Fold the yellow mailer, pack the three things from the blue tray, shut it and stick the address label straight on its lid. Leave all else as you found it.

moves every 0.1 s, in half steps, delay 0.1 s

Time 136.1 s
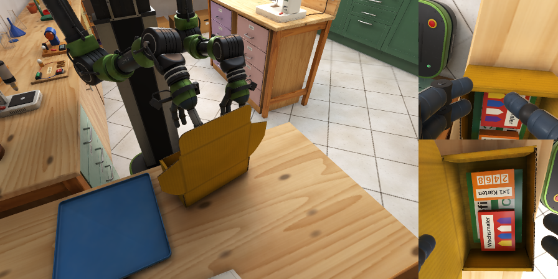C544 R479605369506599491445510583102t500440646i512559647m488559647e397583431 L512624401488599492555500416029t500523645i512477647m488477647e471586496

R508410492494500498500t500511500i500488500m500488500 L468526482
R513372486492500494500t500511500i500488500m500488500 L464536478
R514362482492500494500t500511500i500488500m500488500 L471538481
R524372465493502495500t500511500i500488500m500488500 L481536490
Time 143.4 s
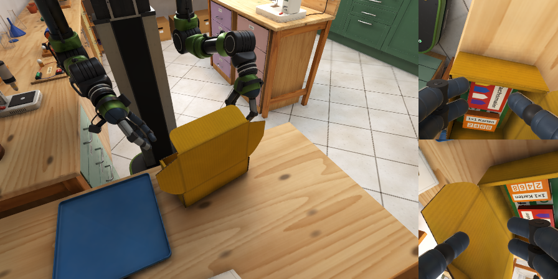C544 R450604355560579484481533593036t500473645i512526646m488526647e371587449 L520617400474593475568499427036t500527645i512474647m488474647e472587492

R480498394564490497500 L595440451467474532500
R514504380543496497500 L587450424471482527500
R543510390523500497500 L567464414476490520500
R564518427508504497500 L526484420483494514500
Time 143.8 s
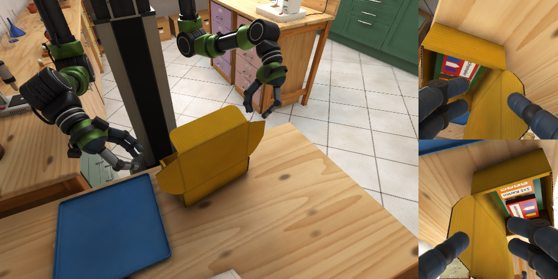C544 R448604338562578513477502597036t500473645i512526646m488526647e381584424 L535608391464582455578500437036t500527645i512474647m488474647e482586482

R573524470 L487504434
R576528511 L455518448494498504500
R564526527 L447520460
R543518523 L460516476
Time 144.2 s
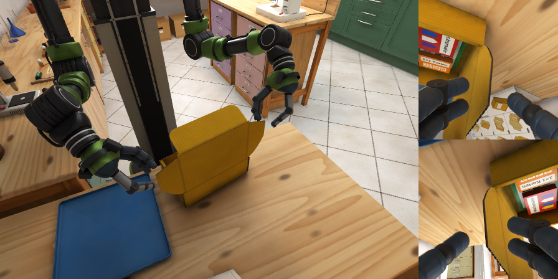C544 R459608333562577514478500598036t500473645i512526646m488526647e386583420 L534608380461577450579500439036t500527645i512474647m488474647e483586480

R521510513 L479508487
hold
R501502503501500498500
hold
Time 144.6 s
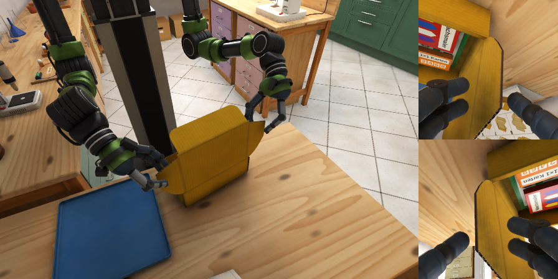C544 R463610335562577513479500598036t500473645i512526646m488526647e386583421 L530610377461577449579500439036t500527645i512474647m488474647e482586480

hold
R497498503t500502500i500498500m500497500 L496498505t500498500i500503500m500503500
R496498505500502500500t500505500i500496500m500495500 L495500507500498500500t500495500i500505500m500505500
Ri500496500m500495500 L495500507i500505500m500505500
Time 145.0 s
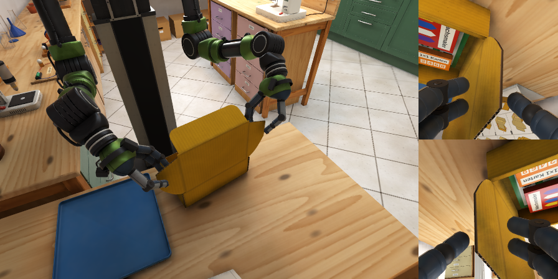C544 R463610335563576514479500598034t500474645i512525646m488525647e386583421 L530610378461577449579500439034t500526645i512475647m488475647e482586480

Rt500505500i500496500m500495500 Lt500495500i500505500m500505500
Rt500505500i500496500m500495500 Lt500495500i500505500m500505500
Rt500505500i500496500m500495500 Lt500495500i500505500m500505500
Rt500505500i500496500m500495500 Lt500495500i500505500m500505500
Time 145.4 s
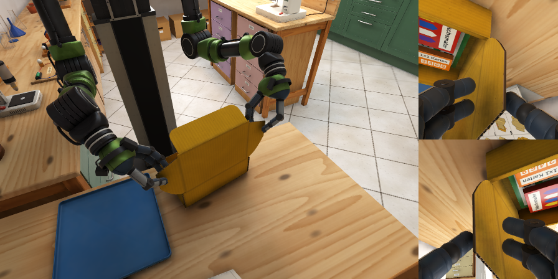C544 R463610335563577513479500598022t500481645i512521646m488519647e386583421 L530610378461577449580500440021t500520645i512481647m488481647e482586481

Rt500505500i500496500m500495500 Lt500495500i500505500m500505500
Rt500505500i500496500m500495500 Lt500495500i500505500m500505500
R498498504500502500500t500505500i500496500m500495500 L498498504498498499500t500495500i500506500m500505500
R498498510501518498500t500505500i500496500m500495500 L492498508498482499500t500495500i500506500m500505500
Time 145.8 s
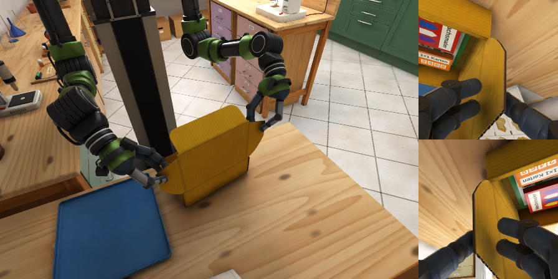C544 R463610335563577513479500598011t500486646i512516646m488513647e386583421 L530610378461577449580500440010t500514645i512487647m488487647e482586481

R494498519499534497500t500505500i500496500m500494500 L486498513497466501500t500495500i500506500m500505500
R493500525500548496500t500499500i500496501m500499500 L480498517497452501500t500501500i500506500m500501500
R494500530500552496500t500499499i500496500 L474500519495446502500t500497499i500502499m500503499
R495500533500556496500t500500499i500495500 L472500519495444502500t500493497i500503498m500505498
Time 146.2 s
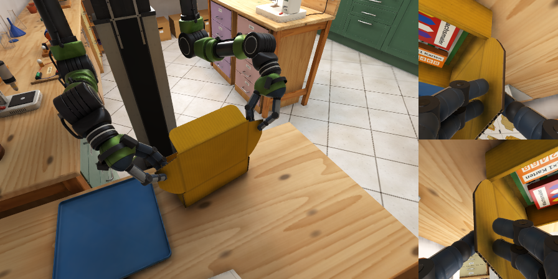C544 R462610337565576502497500600007t500487646i512512647m488510647e383585429 L528610380470576442589500455005t500513646i512494647m488489647e476587488

R497500533498556495500i500494499 L471500516495442502500t500488495i500504497m500507497
R500500537498556495500t500502499i500495500 L468500514496442500500t500488495i500504498m500508497
R502502540498556495500t500505498i500499499m500497498 L461500514494442499500
R506502542498556495500t500509497i500498499m500494498 L459500511494444499500
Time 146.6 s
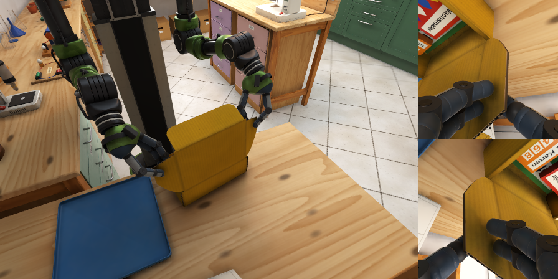C544 R462610342565574482527500596008t500484646i512506646m488511647e379586438 L524610382489574434599500484001t500511645i512497644m488489647e471586497

R510502543496556494500t500513495i500496497m500492497 L455500509492444499500m500508497
R516502544496554494500t500513495 L453502504492444499500i500502499
R523502547496552494500 L451502498492448499500
R529502545494542493500 L450504494492456499500t500491496i500504498m500504498
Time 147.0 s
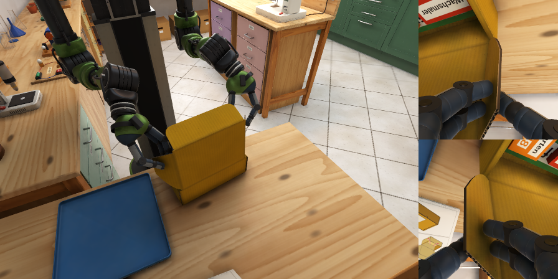C544 R463611348558572462555500584000t500488645i512503644m488507645e378587442 L518611384511572431599500515000t500510645i512496645m488493646e472586501

R530502541493530495500t500508497i500498499 L452506490493468497500
R524502530495518496500i500495498m500499500 L464504493i500507497m500501500
Rm500501501
Rt500507497m500498499 Lt500492497m500503499
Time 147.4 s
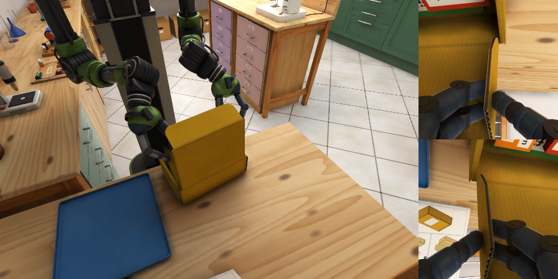C544 R466612354552569451568501573000t500488645i512507646m488504645e378586442 L512611383524569432595499532000t500511645i512493646m488495645e474586500

hold
hold
R501500507 L493502501499504502500
R498500510500500500500 L489502506499506502500
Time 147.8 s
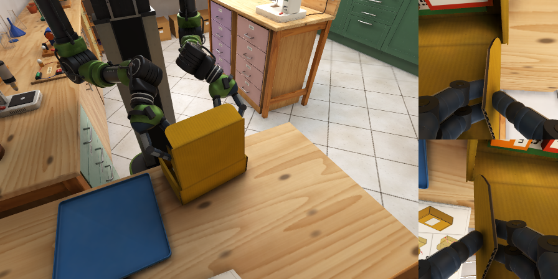C544 R467612354552569450569500572000t500487645i512507646m488503644e379586442 L511611383524569432595499532000t500511645i512493646m488496645e474586500

R495498513500502500500 L482510516494508499500
R493500517 L478518526486508496500
R488506523496500494500i500491496 L477526534481510494500i500510495m500501499
R485512530489498489500 L478532536479512493500
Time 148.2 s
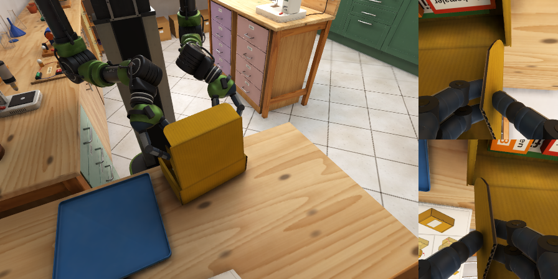C544 R465612356552569449570500571000t500488645i512506646m488503644e377587443 L509613385522565427596500529000t500511645i512492646m488497644e474585507

R481520535485494485500 L478536536481514494500
R481524535484490482500 L479540534480516496500
R480528533486486483500 L482544532482518497500i500511494m500499500
R481532529487484484500 L483546530482518497500
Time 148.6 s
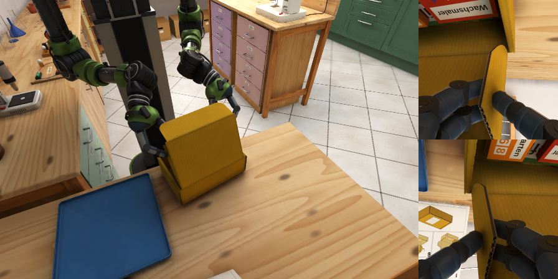C544 R462616361559560446567500574000t500487645i512506646m488503644e367586449 L506618390519555419597500522000t500511645i512492646m488496644e474582518

R482534527487484484500 L486548529486516498500
R482536527487484484500 L486550527489512500500
R483538525490484487500 L489552526492510499500
R484540522491486490500t500507498i500490495 L491552522494510499500
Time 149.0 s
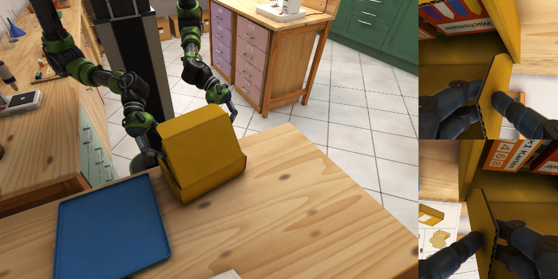C544 R459622365568551447561500579000t500487645i512506646m488503644e359585454 L505624394514548413599500516000t500511645i512492646m488495644e472580524

R486542518494488493500 L494552519494508499500
R487542516496490494500 L495550517496508500500
R487544514498492495500 L496540514
R491542511498494495500 Lt500493498i500512494m500502500
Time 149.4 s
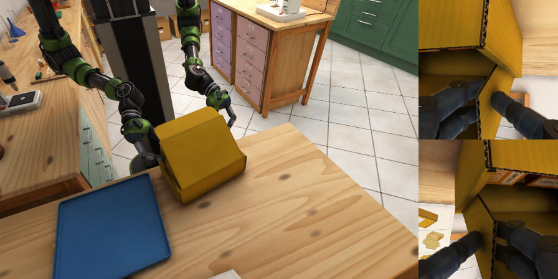C544 R456629367573547449557500582000t500487645i512506646m488503644e356584457 L504631397511545411599500512000t500510645i512492646m488494645e471579525

R494532508
L497504501
R497514503502498501500
hold
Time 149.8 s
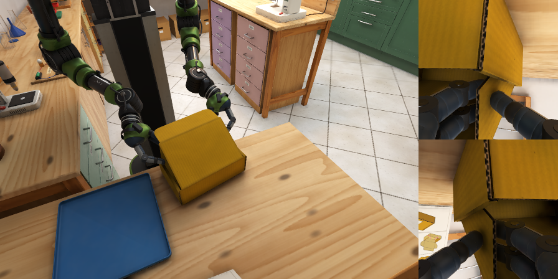C544 R456631368574544450556500583000t500487645i512506646m488503644e356584457 L504633397510545411599500511000t500510645i512492646m488494645e471579525

hold
R498508504
Rt500504499i500496498m500499500 Lt500497499i500506497m500502499
Rt500501500i500499500m500499500 Lt500501500i500501500m500501500
Rt500499500i500501500m500502500 Lt500502500i500498500m500498500
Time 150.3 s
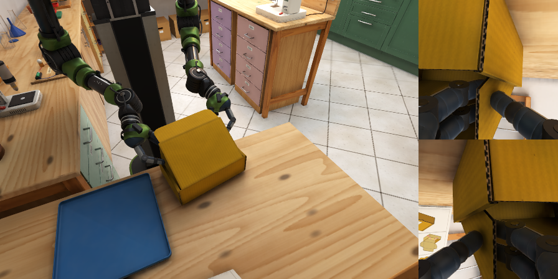C544 R456632368574545450556500583001t500486646i512506646m488504644e356584457 L504633397510545411599500511001t500511645i512491647m488494645e471579525

R499506502t500497500i500503500m500503500 Lt500502500i500497500m500497500
Rt500496500i500504500m500504500 Lt500503500i500496500m500495500
Rt500494500i500509500m500509501 Lt500507500i500492500m500491501
Rt500495500i500509501m500510502 Lt500508500m500491501
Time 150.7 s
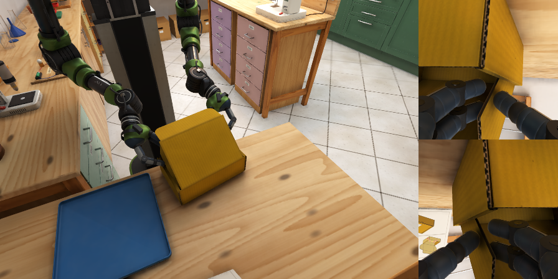C544 R456633368574545451555500583011t500482646i512511646m488508645e356584457 L504633397510545411599500511010t500515645i512487647m488489646e471579525

Rt500498500m500509502 Lt500505500
Rt500501499m500506501 Lt500501500
Rt500502500i500502500 Lm500498500
R495498507t500501500 L497498507
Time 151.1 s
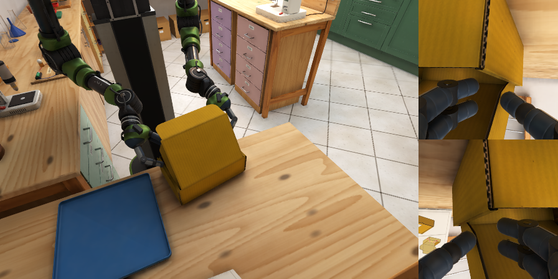C544 R456633368574545451555500583020t500480645i512517647m488517646e356584457 L504633397510545411599500511020t500520645i512482647m488483646e471579525

R487496516 L488496517
R478494526 L483496525
R473494532500498500500 L478494532
R470492535 L478494536
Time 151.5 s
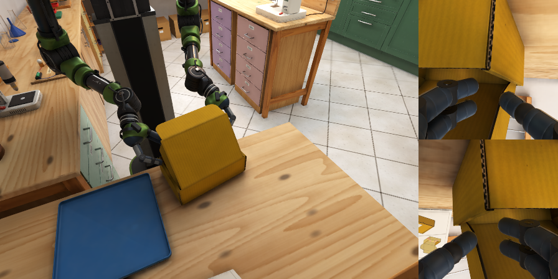C544 R453632371574546451555500583020t500481645i512518647m488517646e352583459 L502632400510545411599500511020t500519645i512482647m488482646e472577528

R465490537500496500500 L479492543
R458480528504496510500 L487486545508502501500
R451466512517496527500 L500474546521502502500
R450450496525494543500 L514464543536504502500
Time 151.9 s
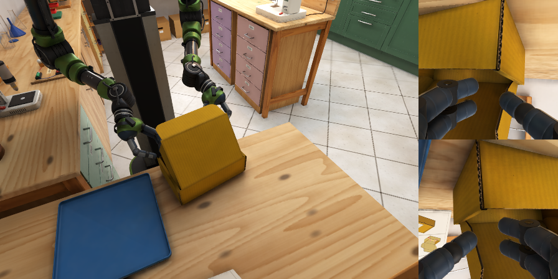C544 R447630376573550453554500584020t500481645i512518647m488518646e346581463 L499630407509549413599500511020t500519645i512482647m488482646e474574535

R452444480532488553500 L528454536547508503500
R457442469532480557500 L538448529556512502500
R463440458531472559500 L548444520562518503500
R471434455528464562500 L555444513566524502500
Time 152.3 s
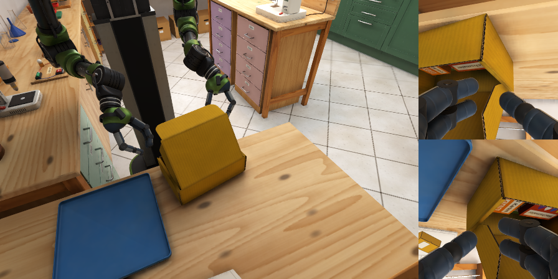C544 R439621372557576469547501588020t500481645i512518647m488518646e354583464 L505623413505571430600499506020t500519645i512482647m488482646e464574534

R484422456524454560500 L561452504565526510500
R507400468519442558500 L557470494557516529500
R535384484514432554500 L549490482549500549500
R569386506507426549500 L535508474539482562500
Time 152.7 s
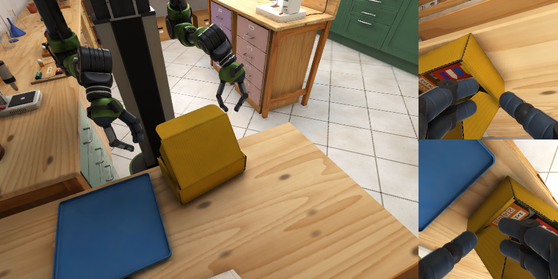C544 R438608366535593491520501598020t500481645i512518647m488518646e370586449 L514619413490589456599511499020t500519645i512482647m488482646e462582513

R596398524503422543500 L527518468531470570500
R616416539500420537500 L522526468526464572500
R613432542498426530500 L522528468525460574500
R579454534498448519500 L520528467523458573500
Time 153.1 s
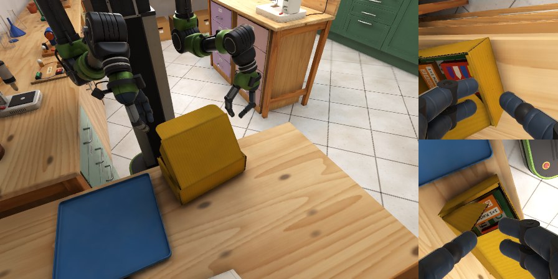C544 R455593371514599503478501597020t500481645i512518647m488518646e387585434 L517623408462586465586547520020t500519645i512482647m488482646e473587491

R542476520 L519526471522462566500
L512516481515474546500
R501496503500498500500
L499500497
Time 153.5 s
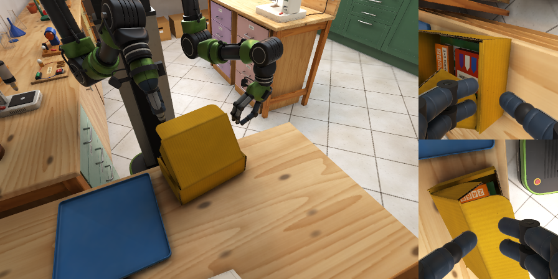C544 R460591373510599504466500594020t500481645i512518647m488518646e392584431 L520626404444575465564566538020t500519645i512482647m488482646e482586480

hold
hold
hold
hold
hold
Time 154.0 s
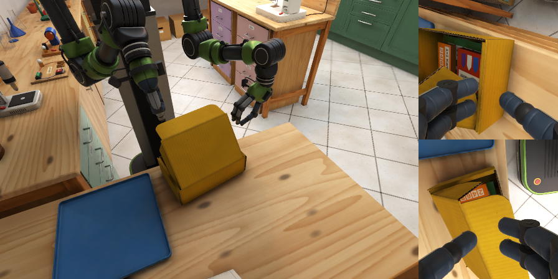C544 R460590373510599504466500594020t500481645i512518647m488518646e392584431 L519626404443574465563567539020t500519645i512482647m488482646e483586480

L498500499
hold
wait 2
R540506517497492503500t500494500i500506500m500507500 L477526483
R582514533492482508500t500487500i500514500m500514500 L457552469
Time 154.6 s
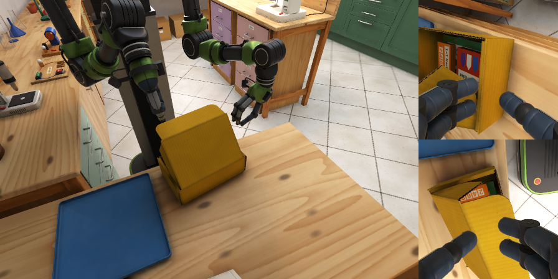C544 R461591373510599503466500594022t500480646i512519647m488519646e392584431 L519627403443575465564567539020t500519645i512482647m488482646e483586480

R619518547490476509500t500488500 L450566465
R628522552489474511500i500508500 L457562473499500502500
R613532551490476509500 L473550486
R589542547492480508500 L485538494
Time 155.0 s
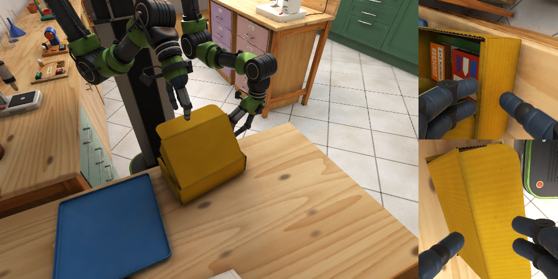C544 R480594380503600499453503588046t500468646i512531647m488531646e402581431 L512637398443574465563567539020t500519645i512482647m488482646e481586480

R552550537492486503500 L492524499500500500500
R520552530492492499500
R495552526485496489500
R485548526477500483500
